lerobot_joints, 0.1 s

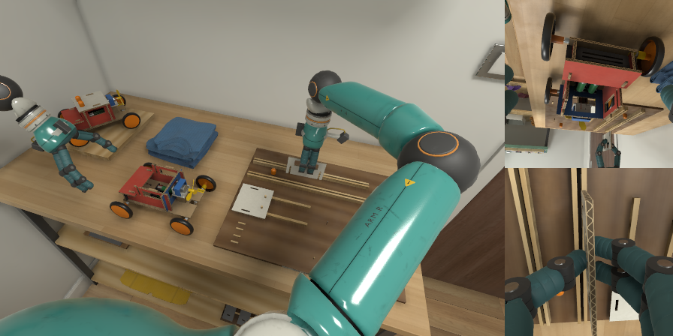R joints 137 78 -111 79 -64 84 36, 570 -352 103, -7 2 -100, -97 22 7, 0, tips 0 -8 145, 12 7 146, -12 7 146. L joints 112 86 -74 99 -49 72 31, 516 192 139, -4 -57 -82, 100 -7 0, 120, tips 0 69 145, 12 -68 146, -12 -68 146. Torso joints 356. Base. Camera 40 -194 621, 71 -1 -71, 2 -100 3
{"right_j1.pos": 136.7, "right_j2.pos": 77.6, "right_j3.pos": -111.2, "right_j4.pos": 79.5, "right_j5.pos": -63.8, "right_j6.pos": 84.1, "right_j7.pos": 36.5, "right_grip.pos": 0, "right_thumb_x.pos": 0.0, "right_thumb_y.pos": -8.3, "right_thumb_z.pos": 144.7, "right_index_x.pos": 11.5, "right_index_y.pos": 7.5, "right_index_z.pos": 146.2, "right_middle_x.pos": -11.5, "right_middle_y.pos": 7.3, "right_middle_z.pos": 146.0, "left_j1.pos": 112.0, "left_j2.pos": 85.6, "left_j3.pos": -73.8, "left_j4.pos": 98.7, "left_j5.pos": -49.1, "left_j6.pos": 72.0, "left_j7.pos": 30.9, "left_grip.pos": 95, "left_thumb_x.pos": 0.0, "left_thumb_y.pos": 69.1, "left_thumb_z.pos": 145.2, "left_index_x.pos": 11.5, "left_index_y.pos": -68.1, "left_index_z.pos": 146.5, "left_middle_x.pos": -11.5, "left_middle_y.pos": -67.6, "left_middle_z.pos": 146.5, "t1.pos": 356.2, "forward.pos": 0.0, "left.pos": 0.0, "turn_left.pos": 0.0}

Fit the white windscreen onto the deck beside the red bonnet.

{"right_j1.pos": 141.8, "right_j2.pos": 75.5, "right_j3.pos": -109.6, "right_j4.pos": 79.8, "right_j5.pos": -62.4, "right_j6.pos": 89.5, "right_j7.pos": 34.2, "right_grip.pos": 0, "right_thumb_x.pos": 0.0, "right_thumb_y.pos": 6.5, "right_thumb_z.pos": 137.5, "right_index_x.pos": 11.5, "right_index_y.pos": -4.4, "right_index_z.pos": 140.2, "right_middle_x.pos": -11.5, "right_middle_y.pos": -4.5, "right_middle_z.pos": 140.3, "left_j1.pos": 112.0, "left_j2.pos": 85.6, "left_j3.pos": -73.8, "left_j4.pos": 98.8, "left_j5.pos": -49.1, "left_j6.pos": 72.0, "left_j7.pos": 30.9, "left_grip.pos": 95, "left_thumb_x.pos": 0.0, "left_thumb_y.pos": 69.0, "left_thumb_z.pos": 145.2, "left_index_x.pos": 11.5, "left_index_y.pos": -68.2, "left_index_z.pos": 146.1, "left_middle_x.pos": -11.5, "left_middle_y.pos": -68.0, "left_middle_z.pos": 146.2, "t1.pos": 356.0, "forward.pos": 0.0, "left.pos": -0.1, "turn_left.pos": 0.0}
